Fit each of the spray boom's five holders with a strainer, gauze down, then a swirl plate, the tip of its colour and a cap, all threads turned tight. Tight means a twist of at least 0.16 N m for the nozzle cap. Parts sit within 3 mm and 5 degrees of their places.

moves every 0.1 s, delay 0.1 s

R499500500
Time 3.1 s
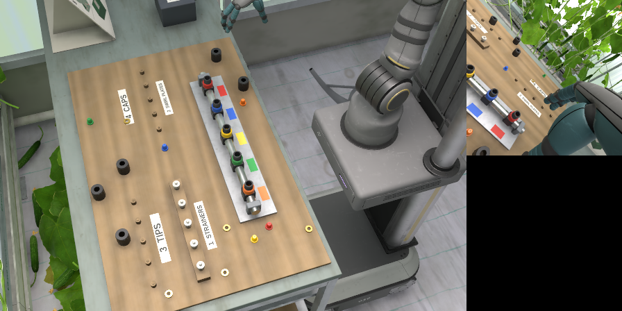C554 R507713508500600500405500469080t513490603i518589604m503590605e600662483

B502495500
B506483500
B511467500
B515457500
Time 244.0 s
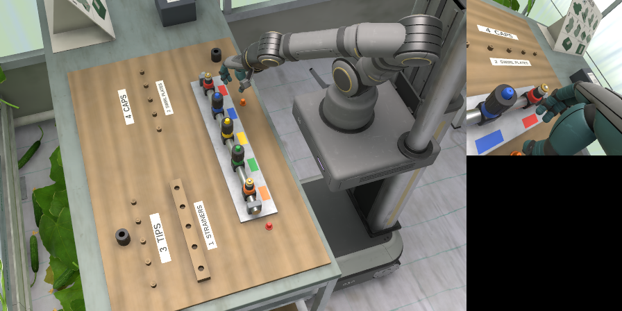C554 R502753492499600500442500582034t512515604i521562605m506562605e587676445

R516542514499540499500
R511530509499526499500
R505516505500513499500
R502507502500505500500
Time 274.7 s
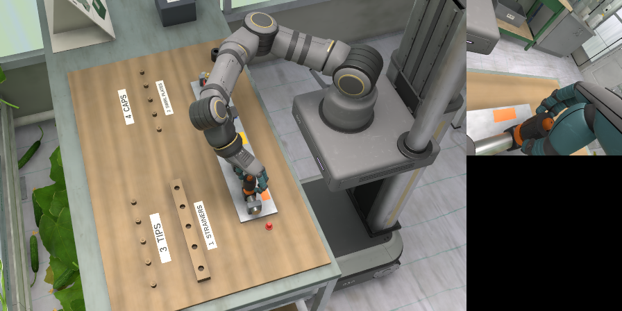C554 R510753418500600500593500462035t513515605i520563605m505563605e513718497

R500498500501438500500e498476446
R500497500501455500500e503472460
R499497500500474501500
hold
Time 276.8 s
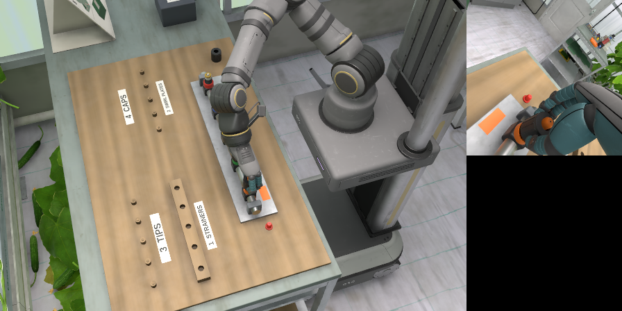C554 R509753418499600502515502401022t512521604i520557605m505556605e535684511

R499498499499567500500
R499498499499560501500
R499498500499553501500e568465443
R499500500499548500500
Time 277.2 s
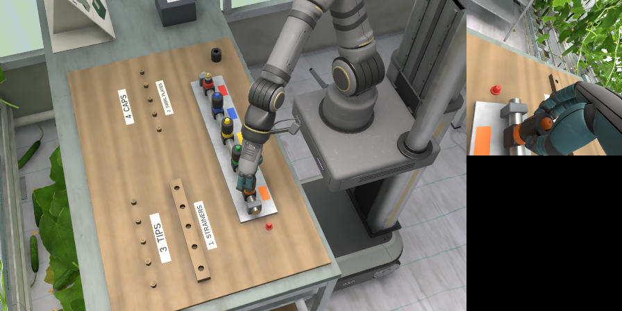C554 R509753418499600501445501416022t512521604i520557605m505556606e562665495

R500501500499545499500e532491465
R500500500499543499500
R499500500500547500500
R499499500500557500500
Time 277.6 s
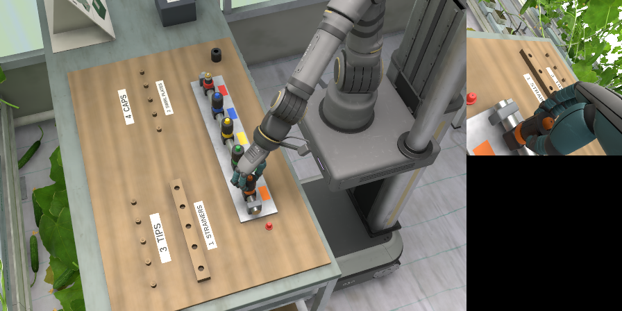C554 R509753418501600501411501454022t511522604i520557605m505557606e571663485

R499500500500567501500e505503453
R499500501500574501500e516509434
R499498501500576502500
R499497501500578502500
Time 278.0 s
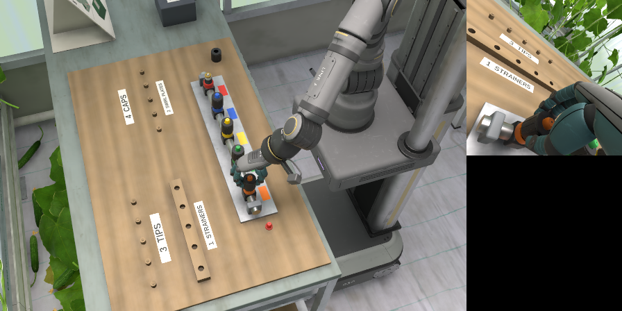C554 R509753419501600500405501530022t512521604i520556605m505555605e575664466

R500498501500577501500
R500499501500576500500
R500499500500576499500
R500499500499576499500
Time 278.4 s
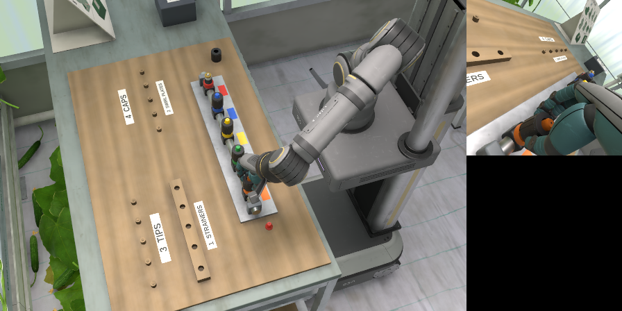C554 R509753419499600500462500593022t512520605i520556605m505555605e577677442

R500499500499571499500
R501498500499561499500e468527479
R501498500500545499500
R500498500500526499500t504516496
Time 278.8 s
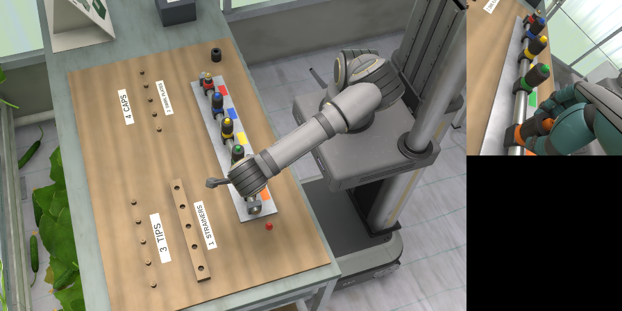C554 R509753419500600500534500594022t511520604i520556605m505555605e568687433

hold
R500498500499503500500
hold
hold
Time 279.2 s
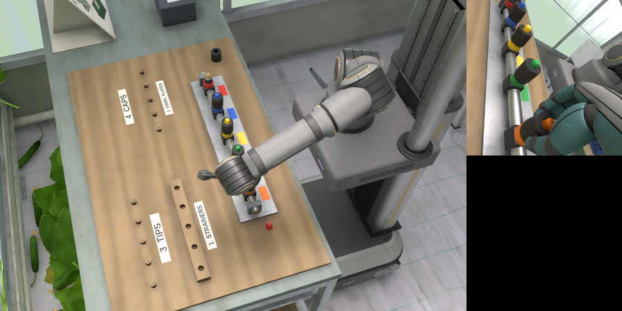C554 R509753419500600501544500590022t512520604i520556605m505555605e566688432

R499500501500500500500
hold
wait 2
R500498500499499500500t504515497m501495498
R500498500499498500500t502507499i499498499m500498499
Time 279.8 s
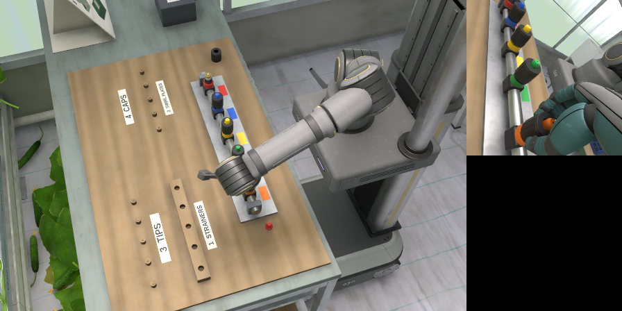C554 R509753419500600501544499590022t511520605i520556605m505555605e566689432

R500498500499497499500t500499500i500501500m499500500
R500498500499494499500m499501500
R500498500499484499500t500499500i500502500m500502500
R500498499499471500500t500499500i500503500m500503500
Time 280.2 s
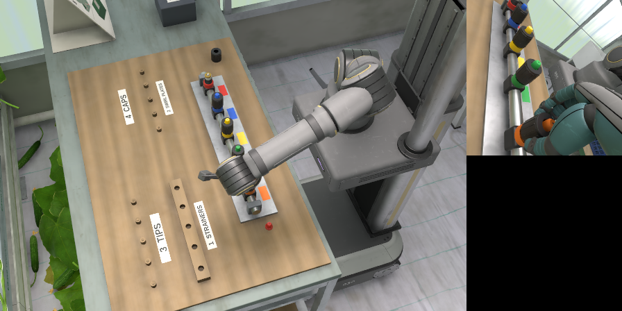C554 R509753419500600501538499593026t511518605i520557605m504557605e567688432

R500498500499453500500t500497500i500504500m500504500e527479514
R500498500499438500500t501496499i500505500m501506500
R500498500500428500500t501497499e533463537
R500499500500424500500t501499500
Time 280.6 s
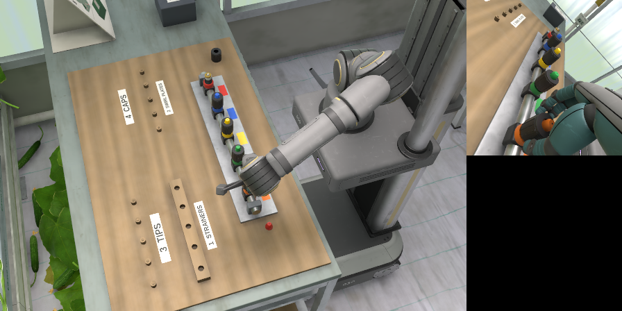C554 R509753419500600500477500597034t512515604i520562605m505562605e577680439

R500499500501423500500e517459560
R499499500500423500500
R499499500500423500500
R500501499500423500500
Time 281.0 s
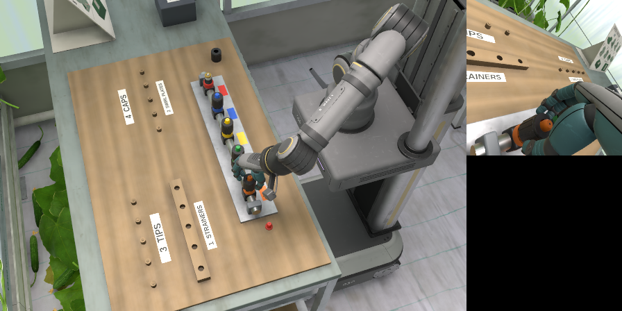C554 R509752419500600500410500543035t512515604i520563605m505564605e580667460

R501502499500423500500e447486598
R501503499500423499500
R500500499499425500500
R499497500499428500500
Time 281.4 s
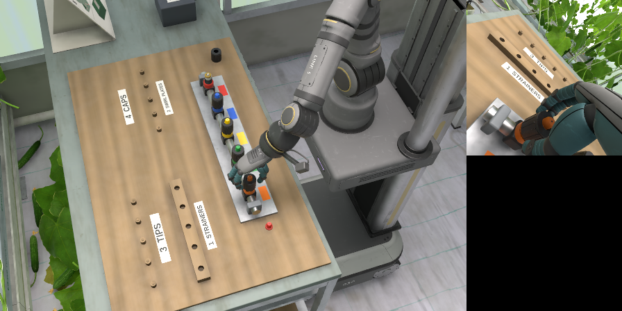C554 R510753418501600501410501457035t512515605i520563605m505564605e561665491

R499498500499431501500
R498500500499432500500
R499501500500431500500
R499502500500428500500
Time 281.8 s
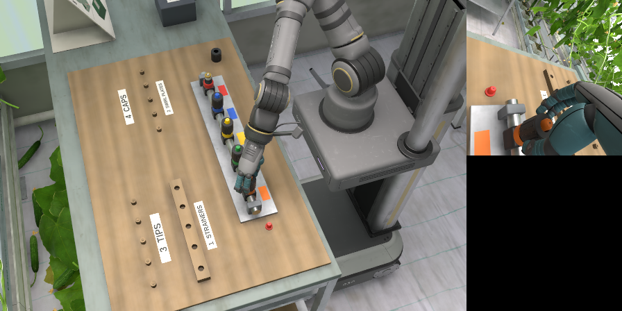C554 R509753418500600501467501406035t512515605i520563605m505564605e537687517

R500501500500425500500
R501501500500423499500e449575475
R501501501500422499500
R501501501500422499500
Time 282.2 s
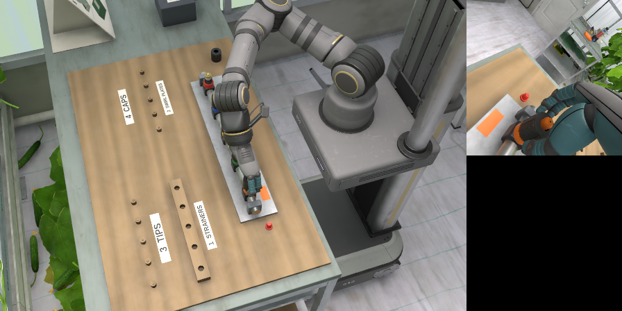C554 R509753418500600501550501414035t512515605i520563605m505564605e519714513

R500500501499422500500e472522436
R500499500500422500500
R500499500500428500500e490488437
R500498500500439500500e499472448
